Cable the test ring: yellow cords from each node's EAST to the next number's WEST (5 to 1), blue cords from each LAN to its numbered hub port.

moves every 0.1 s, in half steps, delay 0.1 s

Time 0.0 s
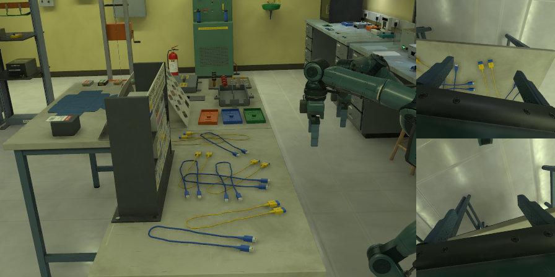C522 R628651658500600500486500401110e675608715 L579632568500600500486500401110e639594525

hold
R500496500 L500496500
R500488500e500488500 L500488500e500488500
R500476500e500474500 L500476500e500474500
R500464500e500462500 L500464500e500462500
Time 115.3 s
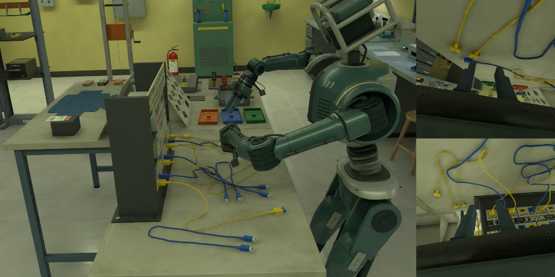C522 R516646689444582485526501403035e613601732 L532680644530571564410500543035e537630538

L528508530500528502500
L511506513
hold
L500500498500500500500
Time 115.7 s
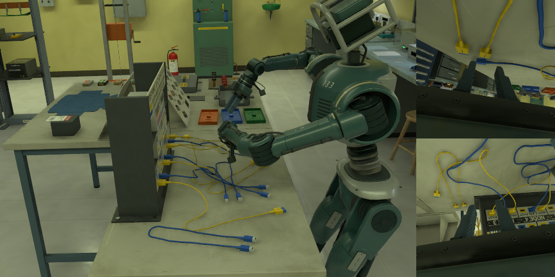C522 R516646689444582485526501403035e613601732 L538681651544571555422500562035e539632550

hold
L500500500500500500496
L504506504
L509514509500502500500
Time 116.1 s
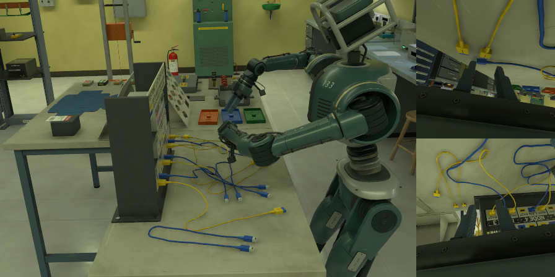C522 R516646689444582485526501403035e613601732 L538682651544571555422500563032e539632550

L517524515500504500500
L518532520500504500500
L519534518500504500500
L511530511e509508517
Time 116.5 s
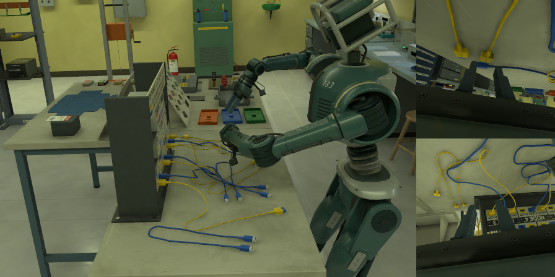C522 R516646689444582485526501403035e613601732 L541686654545571554423500564031e540635554

L507520507
L502512502
hold
hold
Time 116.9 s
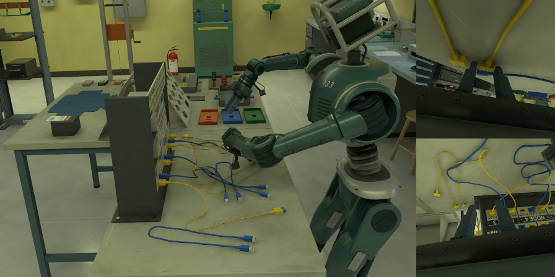C522 R516646689444582485526501403035e613601732 L543691656546571554424500565031e542636556

L500500500500500500469
hold
hold
hold
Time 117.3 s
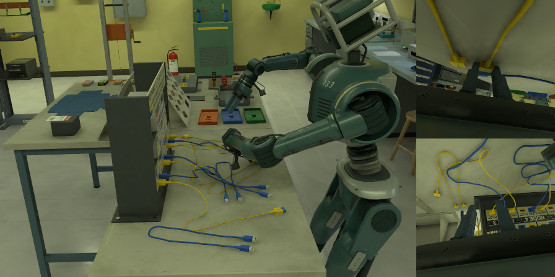C522 R516646689444582485526501403035e613601732 L543691656546571554424500565023e542637557

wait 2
L500492500
L500480500
L498460500
L498442498500498500500
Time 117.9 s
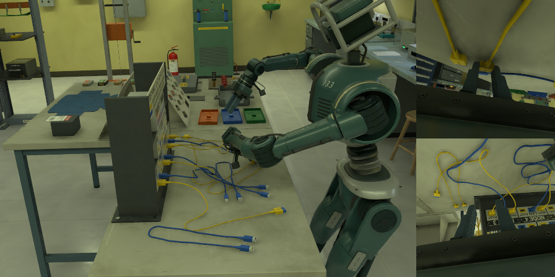C522 R516646689444582485526501403035e613601732 L543689656546571554424500565023e541636556

L491432493500492498500
L479430486500482498500e477460462
L464444475500466500500
L451462462500452500500
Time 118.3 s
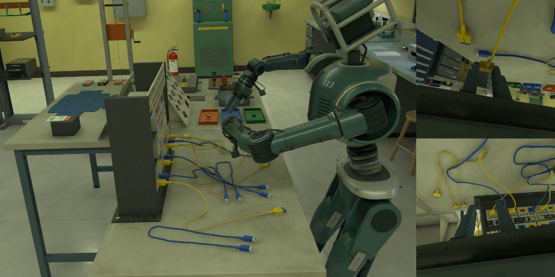C522 R516646689444582485526501403035e613601732 L541676654542571557420500560023e537629551

L440476453500442500500
L432486448500436500500
L430492446500434498500e494452429
L430492444502436498500e497450440
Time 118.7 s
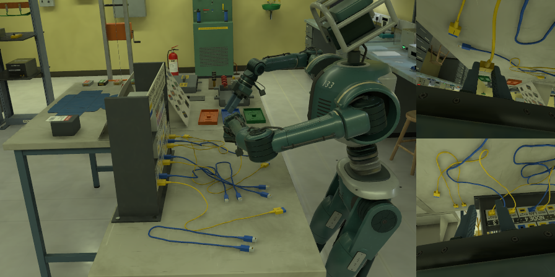C522 R516646689444582485526501404035e613601732 L529670645516571568403499523023e535622534

L430492442500436498500e502464446
L431492440500434498500e508490452
L431494438500432498500
L429492438500432500500
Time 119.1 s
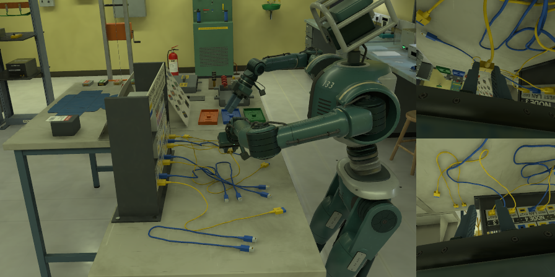C522 R516646689444582485526501403035e613601732 L514669632483571568403500476023e535615522

L429492436500432500500
L431492436500432500500
L431494434500432500500e504514496
L433494432500432500500e502510502
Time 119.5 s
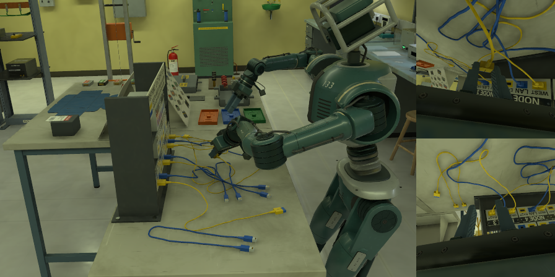C522 R516646689444582485526501403035e613601732 L500667619452571552426500432023e538620516

L435494433500432500500e499508510
L437494433500434500500e497506516
L437494437500440500500e494502522
L436496445500446500500e494502524
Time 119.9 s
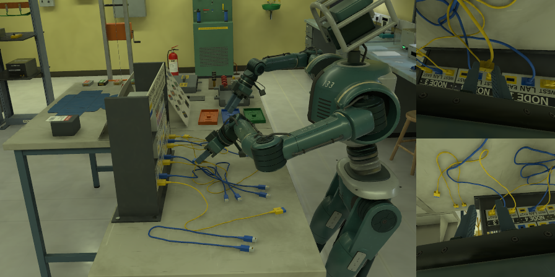C522 R516646689444582485526501403035e613601732 L487666606435571527462500408023e538621518

L437502459500460500500e494502528
L438506473500474500500e494498526
L441510485500486500500
L448510496
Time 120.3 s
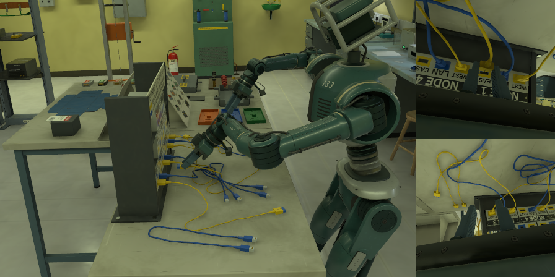C522 R516646689444582485526501403035e613601732 L472666595429571501498500400023e536621523

L462508499
L478504502
L490502501
hold
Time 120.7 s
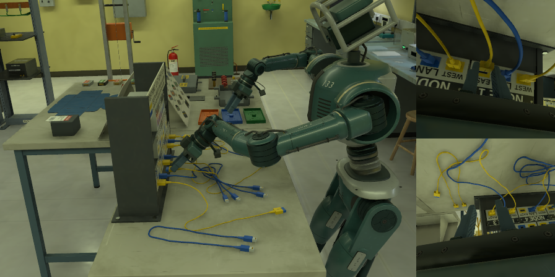C522 R516646689444582485526501403035e613601732 L464667594429571500500500400023e536622527

hold
hold
hold
L494500500500498500500
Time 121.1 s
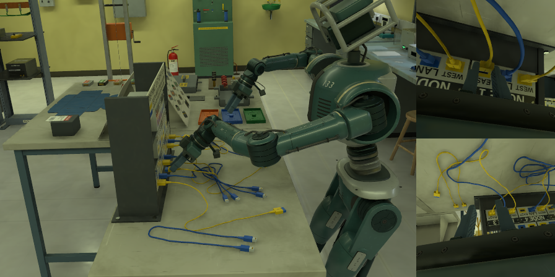C522 R516646689444582485526501403035e613601732 L463667594429571500500500400023e536622527

L488502501498498500500
L486502503498498500500
L488500501
L488498499
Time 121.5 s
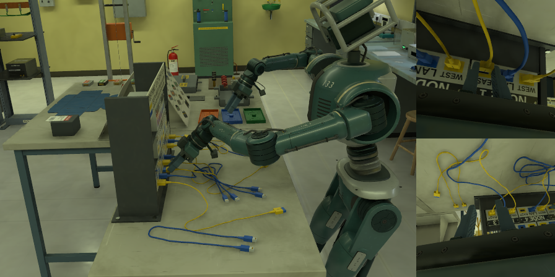C522 R516646689444582485526501403035e613601732 L461668594429571498501499400023e535622529

L488500499
L486500501
L482502501
L478502500
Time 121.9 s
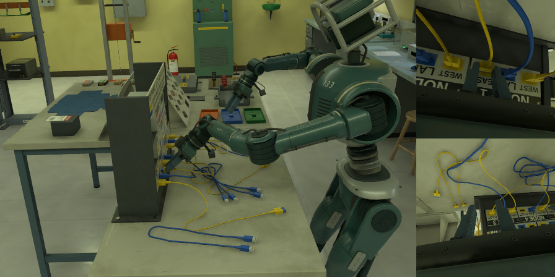C522 R516646689444582485526501403035e613601732 L459667594430571498501499400023e535622530

L476504500
L474504498
L476506498
hold
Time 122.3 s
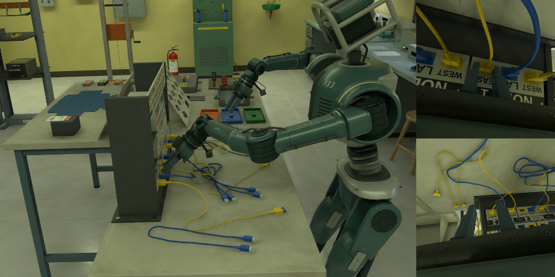C522 R516645688444581485526501403035e613601732 L457667595430571498501498400023e535622532

L482504499
L488502499
L496502498
hold
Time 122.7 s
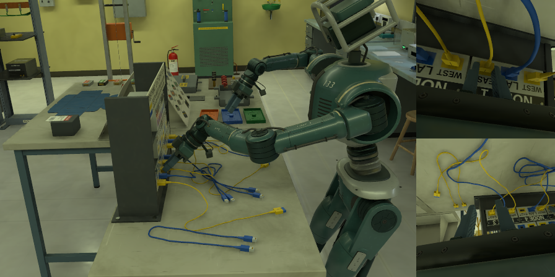C522 R516646689444582485526501403035e613601732 L457667595430571498501498400023e535622532

L496500500
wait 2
L498500500
L500500500500500500512
hold
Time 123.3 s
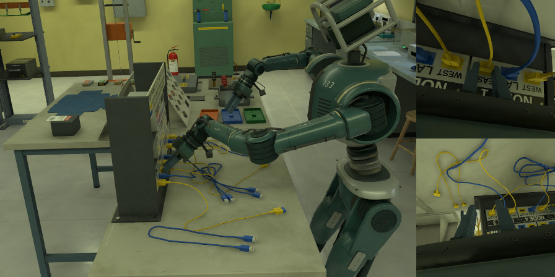C522 R516646689444582485526501403035e613601732 L457667595430571498501499400023e535622532

L502500500
hold
hold
L502494498e498490496
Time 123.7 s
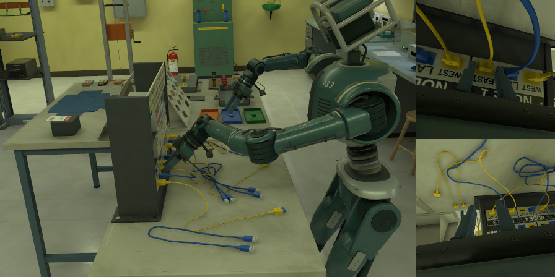C522 R516646689444582485526501403035e613601732 L457667595430571498501499400035e535622532

L506488498
L522480500
L540476501
L564476499500504500500
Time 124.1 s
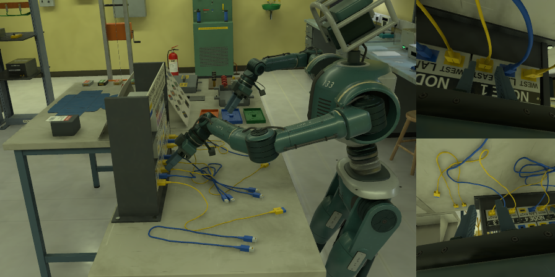C522 R516646689444582485526501403035e613601732 L461665594430571498501499400035e535620530

L585484495500510500482e508496448
L597502488500522496500e516500429
L602518480498536494500e525504416
L603538470497554490500e541506395
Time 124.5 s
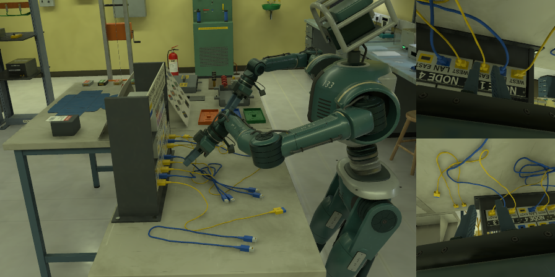C522 R516646689444582485526500404035e613601732 L479662593431572507489499401017e537619519

L599548462497568488500e553502386
L600552458495574488500e561494389
L600554458495574490500e564488401
L591550461495568492500e557480422
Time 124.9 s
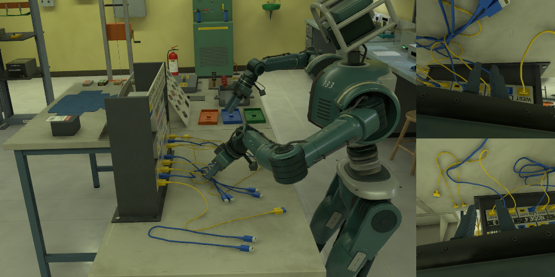C522 R516646688444582485526501404035e613601732 L500672585447578534444499417017e547620497

L577544464493558493500
L554530474494542496500
L534518483496528496500
L517510491
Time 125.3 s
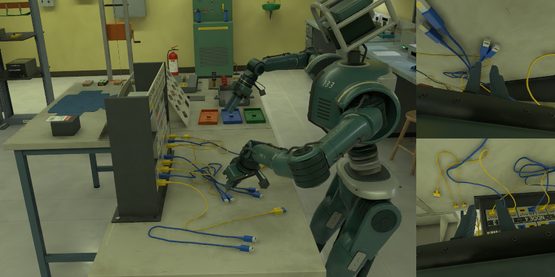C522 R516646689444582485526501403035e613601732 L515680579466581548418499443017e557616485

hold
hold
hold
L500508500
L502518500
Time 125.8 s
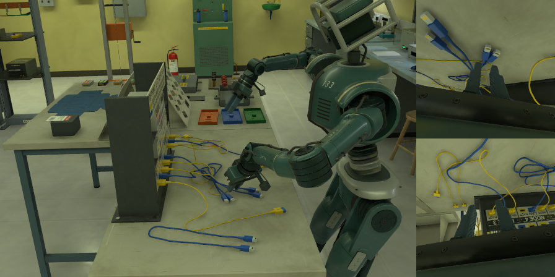C522 R516646689444582485526501403035e613601732 L516681578469582549416500446017e558615483

L504530502
L502538502
L502538500
L502532498498500500500
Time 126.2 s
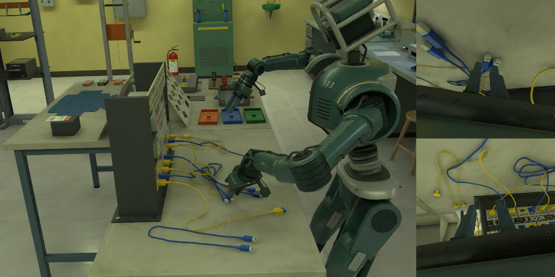C522 R516646689444582485526501403035e613601732 L517687579469582548416500446017e558619484

L500522500
L500512500
hold
hold
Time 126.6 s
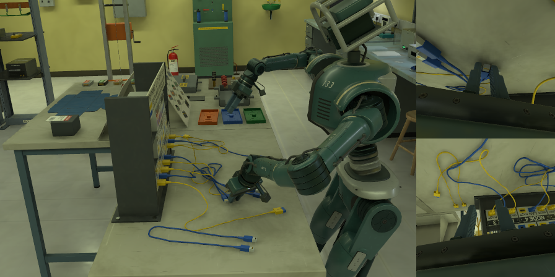C522 R516646689444582485526501403035e613601732 L517691578469582548416499446017e558621485

L500500500500500500483
hold
hold
hold
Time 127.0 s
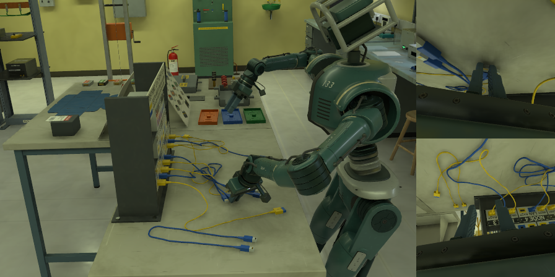C522 R516646689444582485526501403035e613601732 L517691578469582548416499446010e558621485

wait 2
L504498498
L512496495500498500500
L527492486500496500500
L542492479500494500500
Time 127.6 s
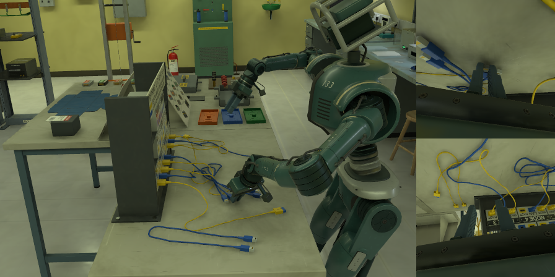C522 R516646689444582485526501403035e613601732 L519691578468582548416499445010e559621485

L557494471500492500500
L567498467500492498500
L569500466500492498500
L567502467500492500500e549498468
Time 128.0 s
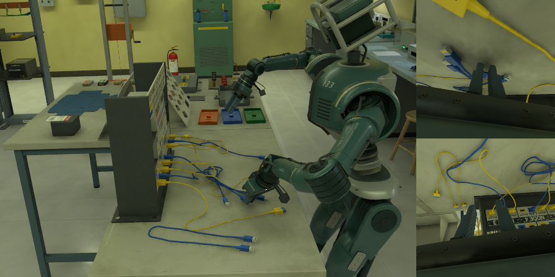C522 R516646689444582485526501404035e613601732 L531690572466582546420500440010e567622478

L556506472500492500500
L546508480500494500500
L529508486500496500500
L515508493500498500510
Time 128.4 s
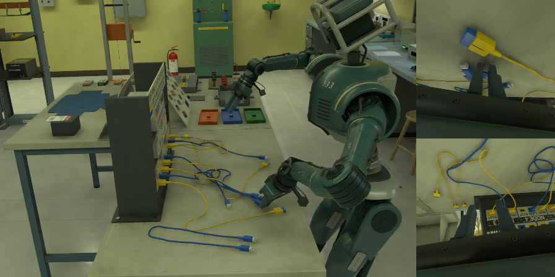C522 R516646689444582485526501403035e613601732 L541690567463582544423500437010e577622472

L504504498500500500509
hold
L500500500
hold
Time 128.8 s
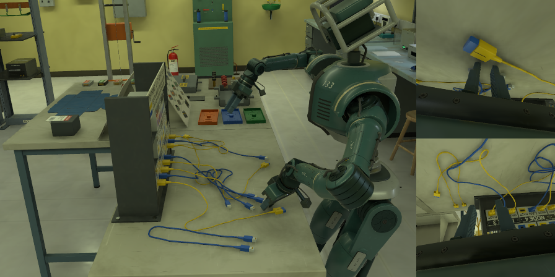C522 R516646689444582485526501403035e613601732 L543691566463582544423500436019e578623472

hold
L500498500
L500490500
L500478500
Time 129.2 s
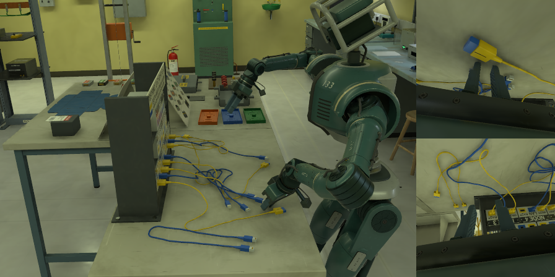C522 R516646689444582485526501403035e613601732 L544691566463582544423500436019e579623472

L500462500
L498452500
L498462500
L498478500
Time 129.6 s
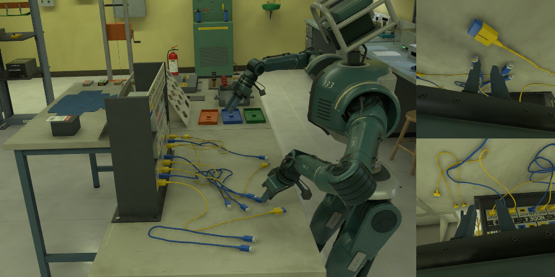C522 R516646689444582485526501403035e613601732 L543683566463582544423500436019e579620471

hold
hold
hold
L498498500500500498500
hold
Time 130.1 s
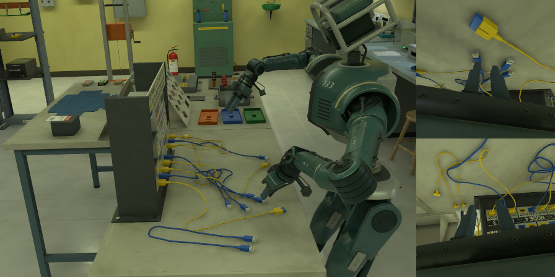C522 R516646689444582485526501403035e613601732 L543681566463582544423500436019e579618470

hold
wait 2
L498498500
L496498500500498500500
L492496499500496502500
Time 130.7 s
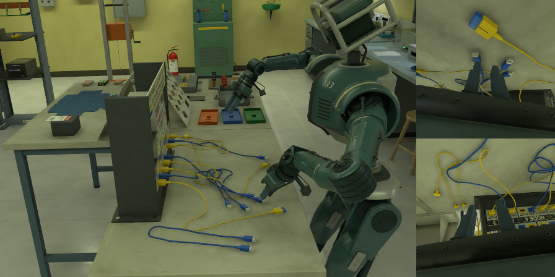C522 R516646689444582485526501403035e613601732 L543681566464582544423500436019e579618470

L488494497502496502500e506504498
L484492497502496500500e510510497
L480492494502494500500e510512499
L479490492502492500500e510512499
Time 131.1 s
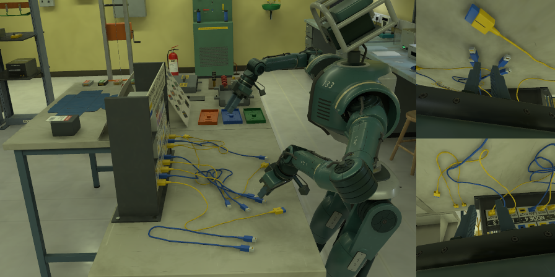C522 R516646689444582485526501403035e613601732 L540679565462581544425500434019e580619470

L475488490502490502500e512512497
L473486486502490502500e516514497
L471486482502490500500e516514499
L470484479502488500500e516514497
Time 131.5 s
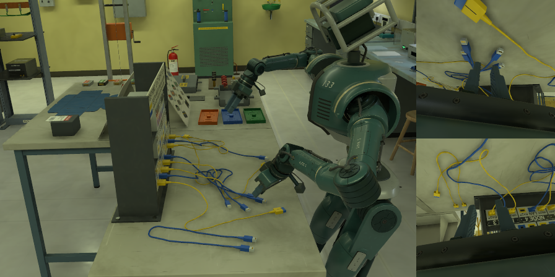C522 R516646689444582485526501403035e613601732 L535677563458581542429501429019e583622470

L468482475502486500500e518514497
L468482469502486500500e522512496
L467482463502486500500e524510496
L467482459500484500500e525510494
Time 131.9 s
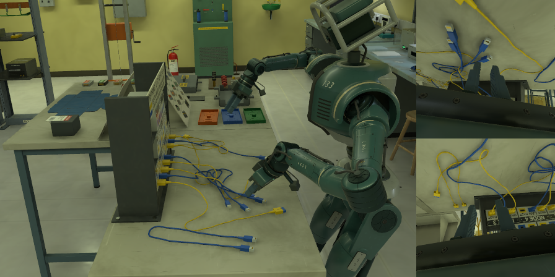C522 R516646689444582485526501403035e613601732 L529674558455580539436502423019e587624469

L469480457500484500500e524510496
L472478454500484500500e527508494
L474478448500484500500e529506494
L474478444500484500500e529504494
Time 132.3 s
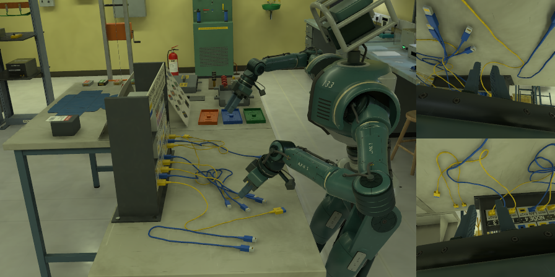C522 R516646689444582485526501403035e613601732 L522669549451580534445502416019e592626468

L476476444500484500500e527500494
L481474442498486498500e527502494
L485474441498486498500e526500496
L487474443500486500500e526498496
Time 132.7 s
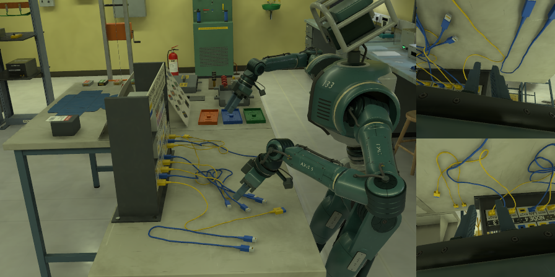C522 R516646689444582485526501403035e613601732 L518664537448581528455503411019e598626467

L491472443500486500500e524494496
L492472445498488500500e522494496
L494472447498490500500e520492496
L496472452498490500500e518492495
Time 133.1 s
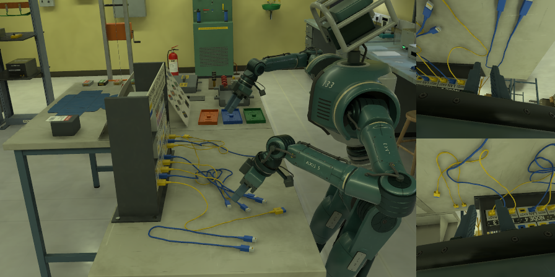C522 R516646689444582485526501403035e613601732 L516659525446581523464502407019e603625466

L498474454498492500500e516492497
L499474460498492500500e516492497
L501476464498494500500e514490497
L501476468498494500500e510488497
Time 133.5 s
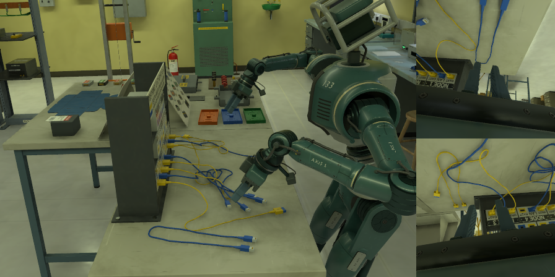C522 R516646689444582485526501403035e613601732 L515653515445582519470501405019e607624465

L502480472e512494497
L502482476498496500500e510492497
L502484480e506492498
L501486484e506494498
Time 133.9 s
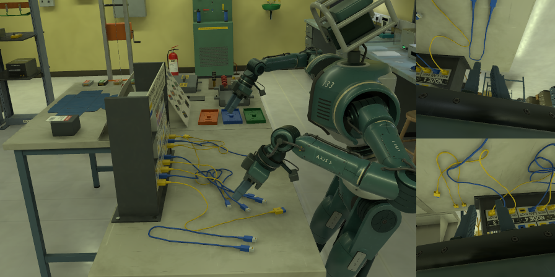C522 R516646689444582485526501403035e613601732 L516649509445582516473501404019e610622465

L501492490500498500500e506498498
L500496494e504496498
Le500500500
hold
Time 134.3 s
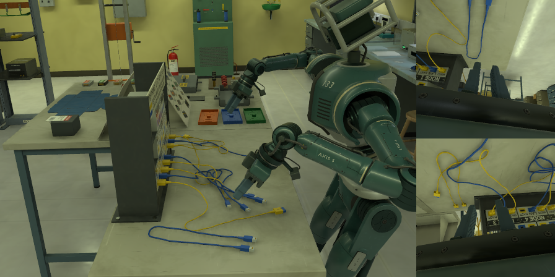C522 R516646689444582485526501403035e613601732 L516647506445582515474500403019e611621464

hold
R486504495498502502500
R469512487498504504500
R442524477500508506500
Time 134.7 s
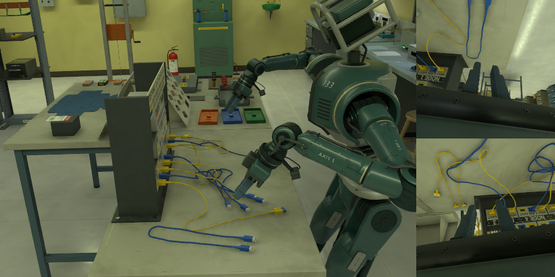C522 R515646688444581485526500403035e612601732 L516646506445582515474500403019e611621465

R418534467499512508500
R397542457497516512500
R387548455497516514500
R391544455499516514500e392538467
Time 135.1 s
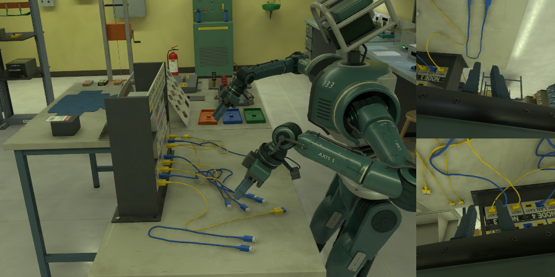C522 R499653681438578489518500402035e595607731 L516646506445582515474500403019e611621465

R405538460499514514500e411534465
R432526472499510510500e438524471
R459518485500506506500
R480506494500504504500
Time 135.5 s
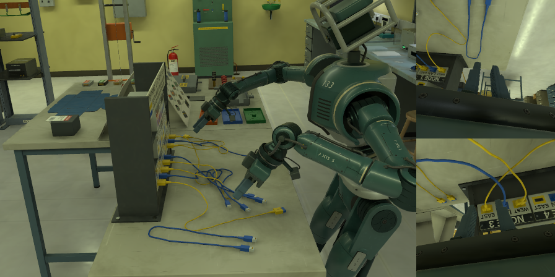C522 R479661673431572494508500400035e576614724 L516646506445582515474500403019e611621465

R494502498
hold
hold
B500499500
B499495500
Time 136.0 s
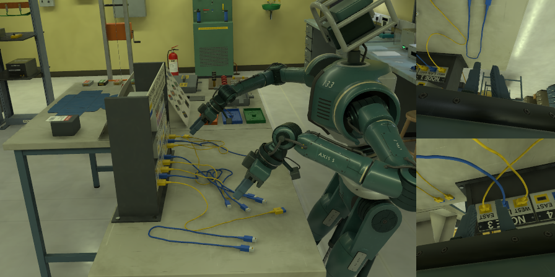C522 R477662672430571495507499400035e573615722 L516646506445582515474500403019e611621465

B499489500
B499483500
B500478500
B500474501
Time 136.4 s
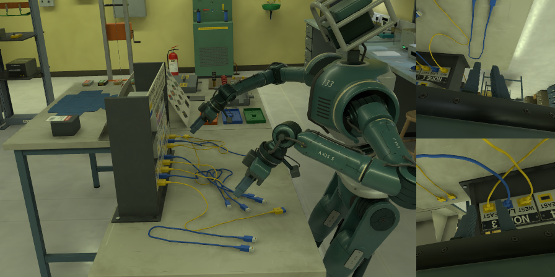C522 R477662676430571495507500400035e574615726 L516646510445582515474500403019e611621469

B499470501
B499467501
B499465500
B499464500
